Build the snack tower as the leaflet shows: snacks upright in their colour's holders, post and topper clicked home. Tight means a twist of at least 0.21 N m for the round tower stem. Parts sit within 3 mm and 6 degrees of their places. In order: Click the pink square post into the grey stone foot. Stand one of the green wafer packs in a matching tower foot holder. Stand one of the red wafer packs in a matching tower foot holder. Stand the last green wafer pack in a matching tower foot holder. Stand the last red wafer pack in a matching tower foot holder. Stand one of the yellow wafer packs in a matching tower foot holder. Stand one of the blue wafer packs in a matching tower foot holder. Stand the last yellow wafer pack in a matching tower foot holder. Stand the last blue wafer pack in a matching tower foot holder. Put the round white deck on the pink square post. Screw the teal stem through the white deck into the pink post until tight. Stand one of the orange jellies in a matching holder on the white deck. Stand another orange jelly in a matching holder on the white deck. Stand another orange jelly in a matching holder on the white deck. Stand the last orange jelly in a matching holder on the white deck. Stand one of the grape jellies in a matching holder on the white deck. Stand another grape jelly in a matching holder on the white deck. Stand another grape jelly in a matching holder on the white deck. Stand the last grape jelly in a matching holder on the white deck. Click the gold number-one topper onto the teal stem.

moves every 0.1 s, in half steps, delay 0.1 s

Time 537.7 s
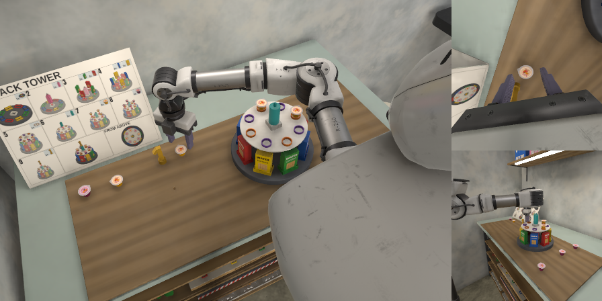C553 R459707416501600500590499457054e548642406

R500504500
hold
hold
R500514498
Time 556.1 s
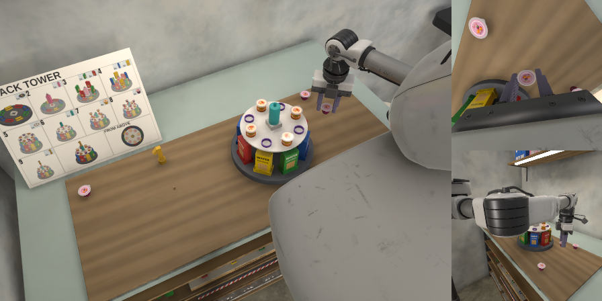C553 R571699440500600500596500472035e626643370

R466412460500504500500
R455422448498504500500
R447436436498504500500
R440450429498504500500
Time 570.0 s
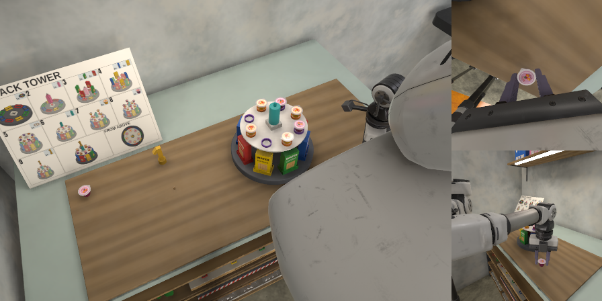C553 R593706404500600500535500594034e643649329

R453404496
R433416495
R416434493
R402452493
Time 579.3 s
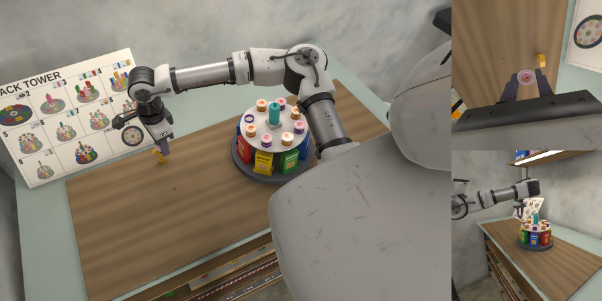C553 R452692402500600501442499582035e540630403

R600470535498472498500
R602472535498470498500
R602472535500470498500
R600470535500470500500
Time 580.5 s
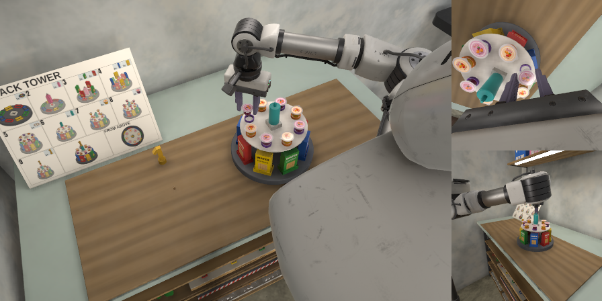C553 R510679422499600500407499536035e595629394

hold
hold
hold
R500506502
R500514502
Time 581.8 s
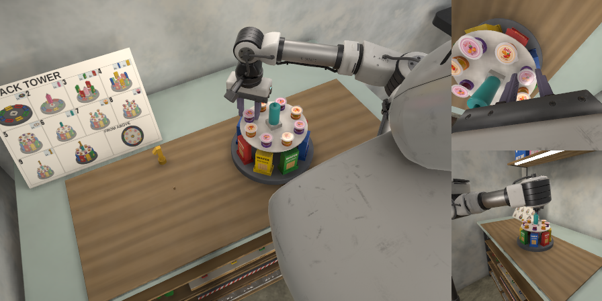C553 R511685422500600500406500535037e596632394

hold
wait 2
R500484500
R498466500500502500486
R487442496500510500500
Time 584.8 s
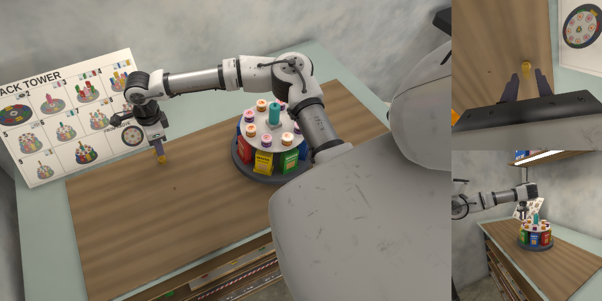C553 R444704409500600500458500591034e533635403

R500548500
R500532500
R500520500
hold
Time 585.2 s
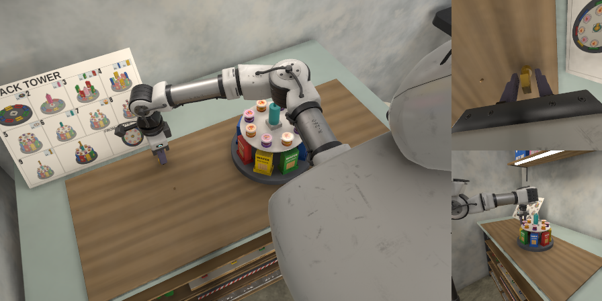C553 R444713409500600500458500591034e533640403

R500502500
R500500500500500500472
hold
hold
hold
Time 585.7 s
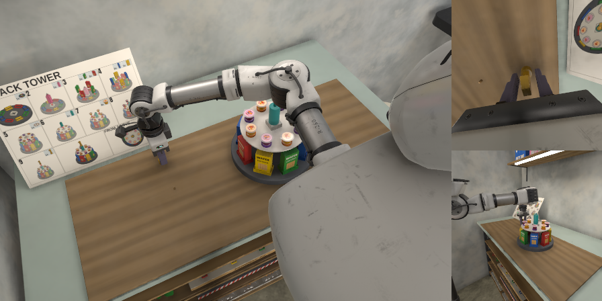C553 R444714409500600500458500591034e533641403

hold
hold
hold
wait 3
R500486500
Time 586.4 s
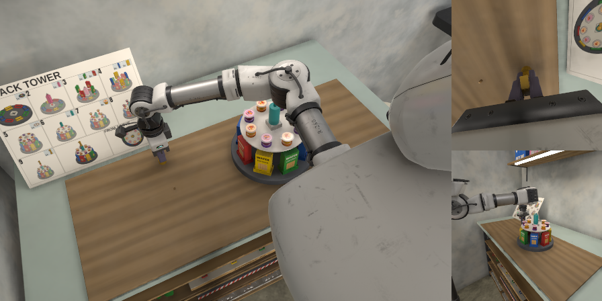C553 R444714409500600500458500591012e533641403

R504468501500502500500
R525446503500516500500
R547434504500532500500e549468506
R567432505500542500500e567462505
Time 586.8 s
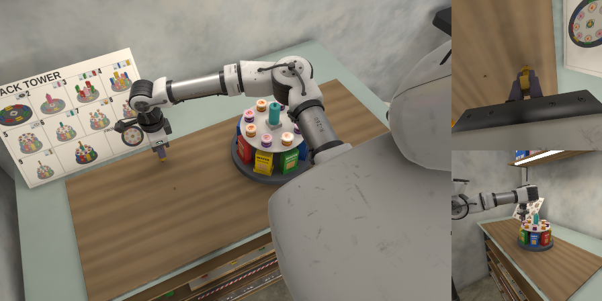C553 R446707409500600500463500593012e535637403

R579438506498546498500
R586442507498546498500
R588446506498546498500
R590448506500548500500
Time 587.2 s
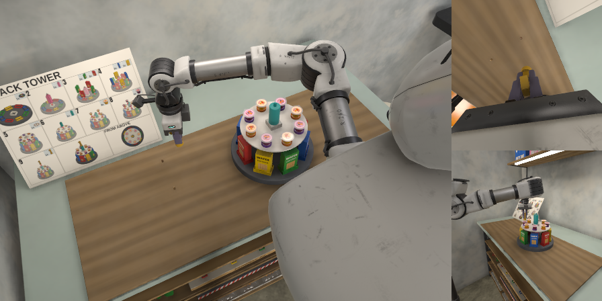C553 R462693411500600500495500600012e552628404

R590448506500548500500
R590448506498548498500
R590448506498548498500e582484477
R590448508498548498500e582500477
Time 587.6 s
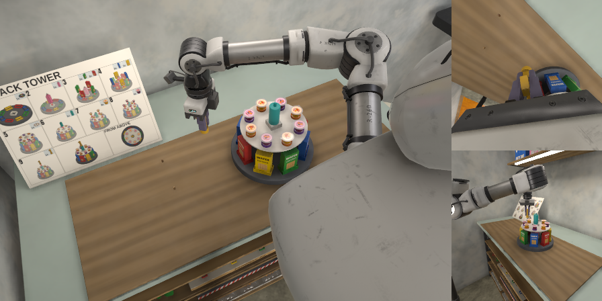C553 R482681412500600500531500595012e571619400

R590448508500546498500e579490469
R590448508500546498500
R588448508500548500500
R590450508498548500500
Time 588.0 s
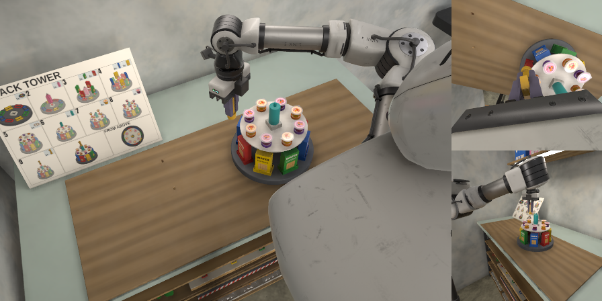C553 R501670414500600501562500578012e589617393

R590454508498546498500e567490457
R584464507500542498500e562512465
R572476507500536500500e550512469
R549494504500524500500
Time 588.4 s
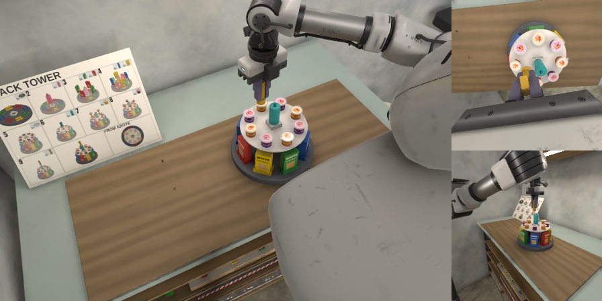C553 R521660415500600500585500552012e604615383

R527508503500512498500
R510510503
hold
hold
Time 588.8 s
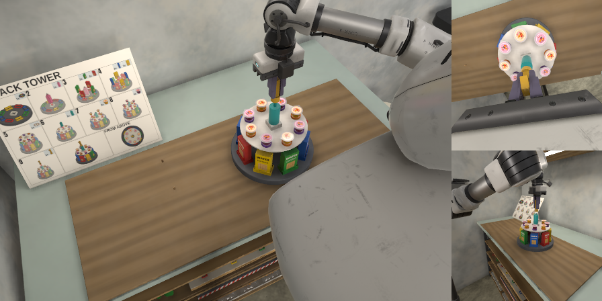C553 R528660416500600500591500541012e609615380

hold
R500506498
R500510498500502500500
R500514498
R500518500
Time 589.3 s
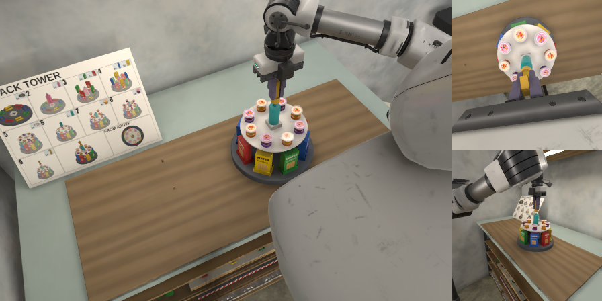C553 R528661416501600500591499541012e609616380

R500522500
R500522500
R500520500
R500522500
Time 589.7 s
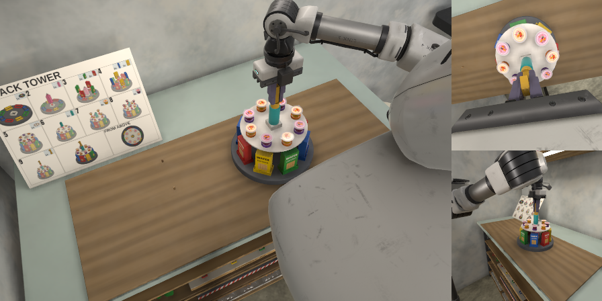C553 R528665415500600500591500541012e609617380

R500526500
R500528500
hold
hold
hold
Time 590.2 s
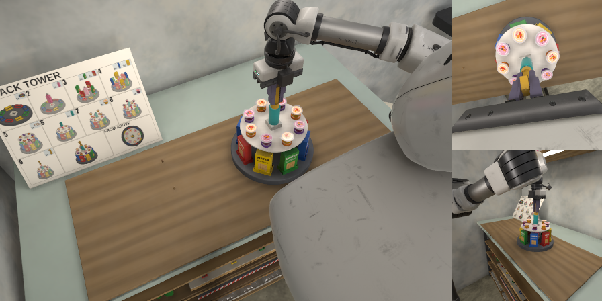C553 R528665416500600501591500541012e610618380

R500516500
R500508500
R500500500
R500494500
hold
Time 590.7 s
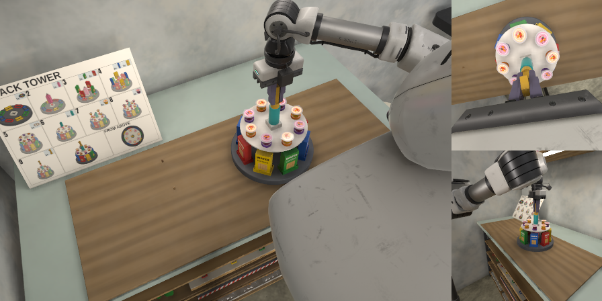C553 R528665416500600501591500541012e610618380

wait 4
R500496500
R500500500498500500516
hold
hold
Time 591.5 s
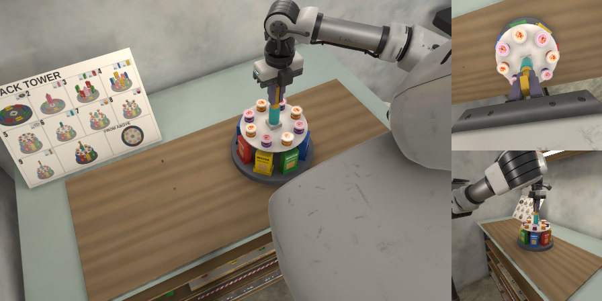C553 R528665416500600501591500541012e610618380

hold
hold
hold
hold
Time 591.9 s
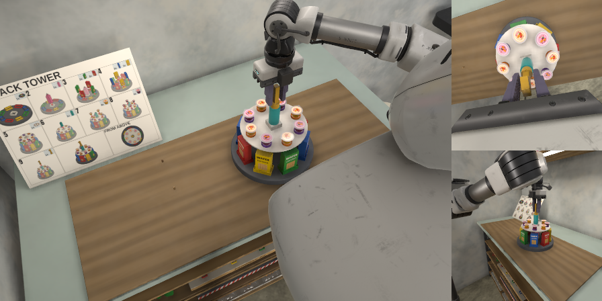C553 R528665416500600500591500541028e610618380

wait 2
R500486500
R500468500
R500442500
R500420498
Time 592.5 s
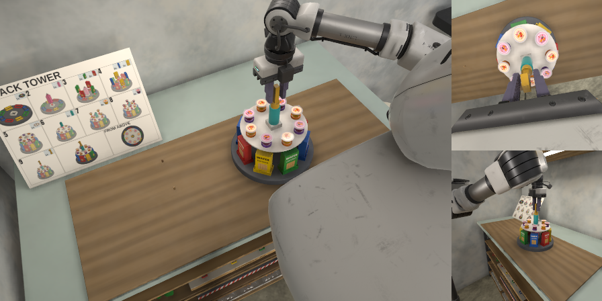C553 R528662416500600500591500541028e609616380

R503406492
R507412479
R522450451
R533492427
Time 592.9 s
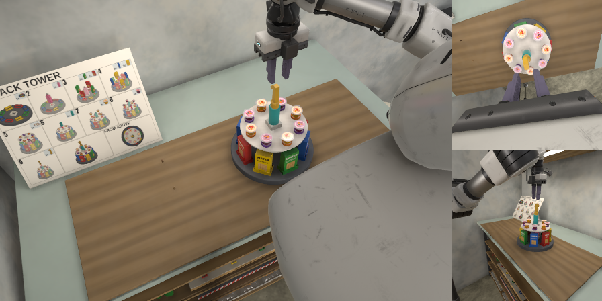C553 R529643414500600500591500541028e607608376

R539524418
R538540418498500498540
R534542425498500498540
R530536435498500500540
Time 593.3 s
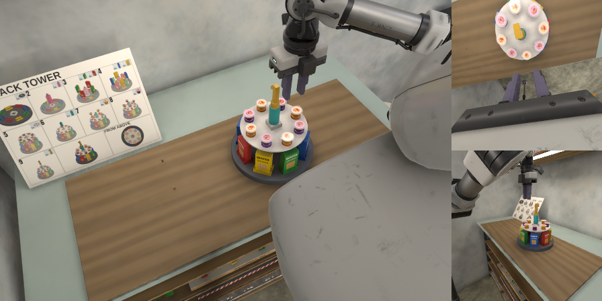C553 R536646397500600500591500541028e618610367

R520526453500500500540
R512516472500498500540
R504508487498500500540
R501504496498500500540
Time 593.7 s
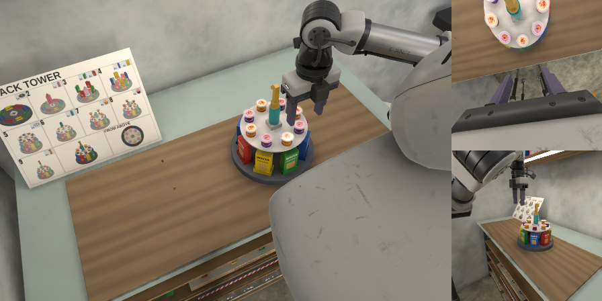C553 R541651386500600501591500541068e624613360

R500502500498500500540
R500500500500500500540
R500500500500500500540
R500500500500500500540
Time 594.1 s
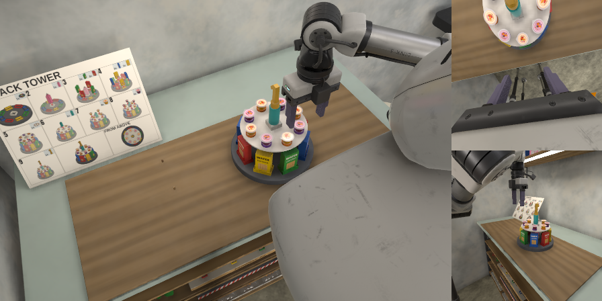C553 R541652386500600500591500541068e625614360

R500500500500500500536
hold
hold
hold
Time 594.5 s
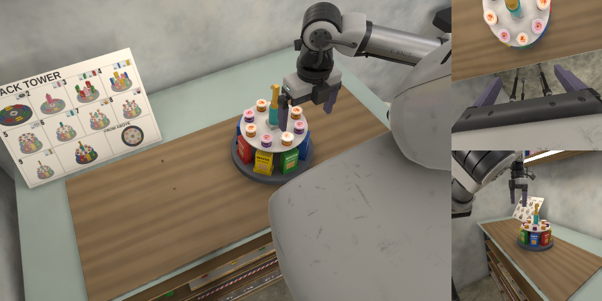C553 R541652386500600500591500541108e625614360

hold
hold
hold
hold
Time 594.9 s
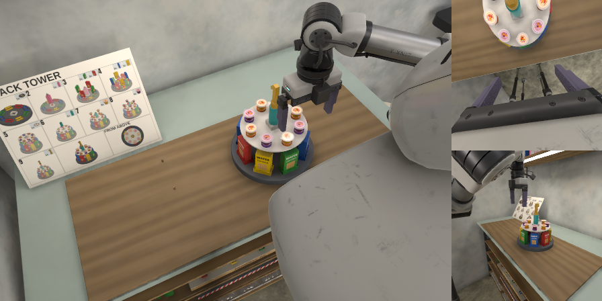C553 R541652386500600500591500541110e625614360

hold
hold
hold
hold
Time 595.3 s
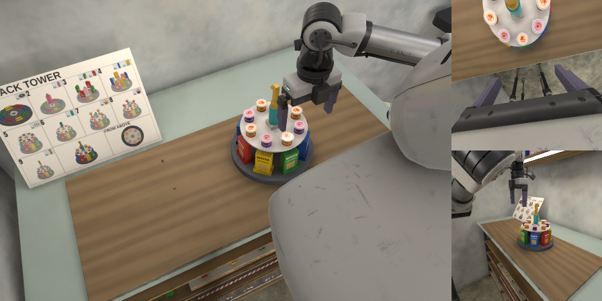C553 R541652386500600500591500541110e625614360

done
